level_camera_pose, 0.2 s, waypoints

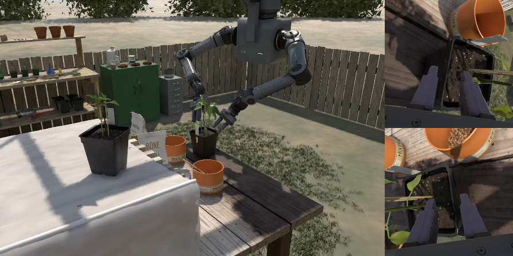R 21 715 1983, -9 79 -61, -61 44 66, 34. L 141 723 1848, -65 76 -1, -59 -50 63, 34. Base. Camera 1839, 0 36 93, 100 0 0
R505679746491579439439544566034 L535681712435576499441450563034 B500500500

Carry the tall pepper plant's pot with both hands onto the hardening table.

R506686742490579440440544567034 L531687713435576500442450564034
